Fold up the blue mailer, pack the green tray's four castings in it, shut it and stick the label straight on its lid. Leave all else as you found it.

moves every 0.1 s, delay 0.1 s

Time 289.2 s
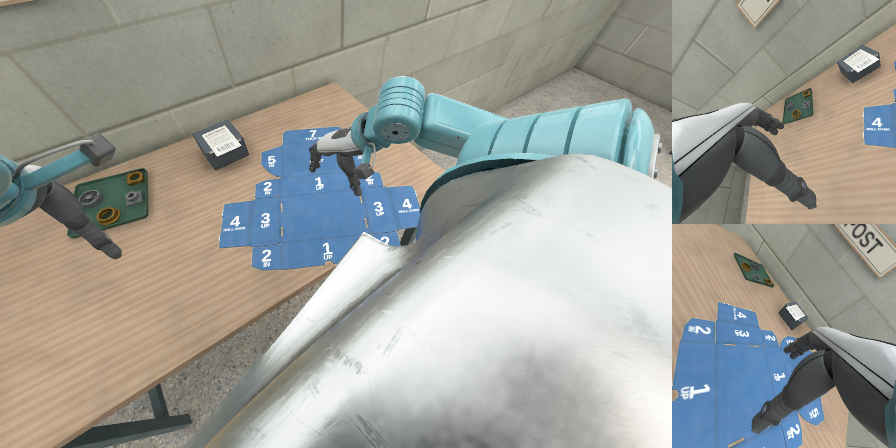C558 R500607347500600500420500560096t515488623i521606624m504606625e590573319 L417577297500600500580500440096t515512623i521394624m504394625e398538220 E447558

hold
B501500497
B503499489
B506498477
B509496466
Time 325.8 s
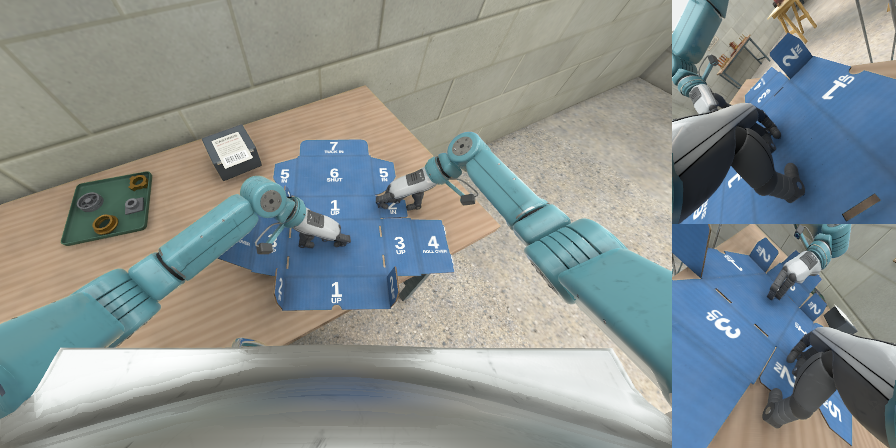C560 R541647347492600500400492498031t516515608i516577608m506543574e585586284 L494649319500600501400500498029t516483607i516422607m506457574e421598270 E500560

R488479501
R482476500t499503498
R476477500
R470481500t499504498
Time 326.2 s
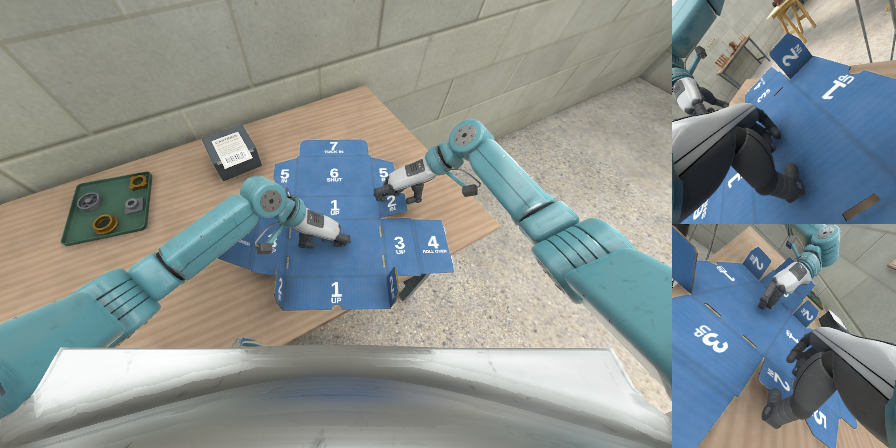C560 R537638347492600500400492498031t517515607i516577608m506543574e586585285 L493649320500600501400500498029t516483607i516422607m506457574e421598270 E500560

R464488500t499504498
R461496500
R462506500
R464513500 Lt499502501i499496503
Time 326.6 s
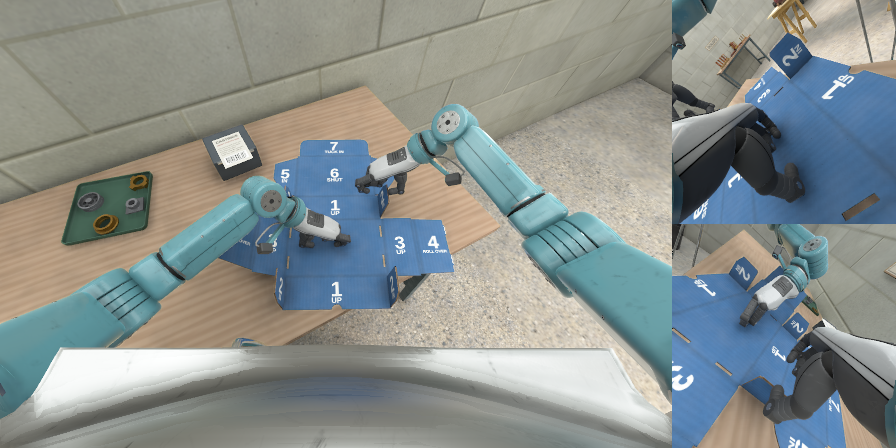C560 R523631347492600500400492498025t517520605i516577608m506543574e579585288 L494649320500600501400500498028t516483607i516422607m506457574e421598271 E500560

R468520500t498497501
R472527500t499496501
R478530500t499497501
R484530501t500497500 Lt498502500
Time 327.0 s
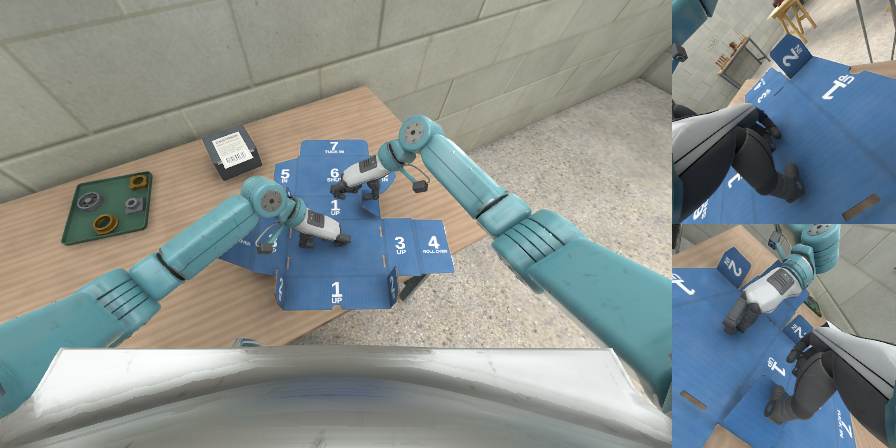C560 R510640346492600500400492498028t515518606i516577608m506543574e569587288 L494649319500600501400500498029t516484607i516423608m506457574e421598270 E500560

R492522501 Li499496502
hold
R504492501t500499500
R509479501
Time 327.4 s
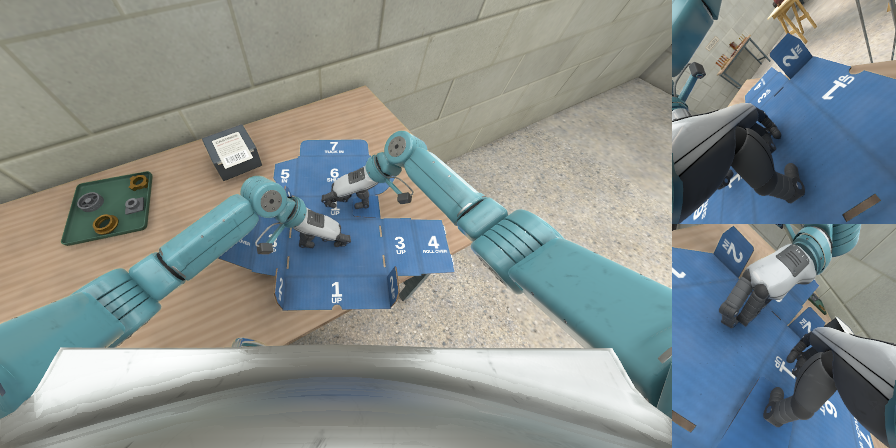C560 R507646346492600500400492498029t515516607i516577608m506543574e566587288 L494649320500600501400500498029t516484607i516423608m506457574e421598270 E500560

R517471502t501499500
R522471501
R520468500t501500500e525494500
R514465500500500501500
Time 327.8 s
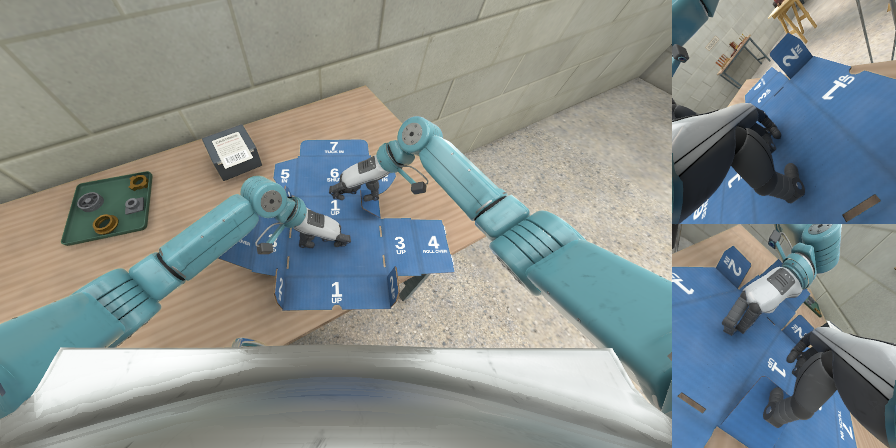C560 R514634346491600500400491498030t516516607i516577608m506543574e576586288 L494649319500600501400500498029t516484607i516423608m506457574e421598270 E500560

R510475508503500506500t500501500
R508490519507499511500
R507499525509498514500
R506500527510498515500
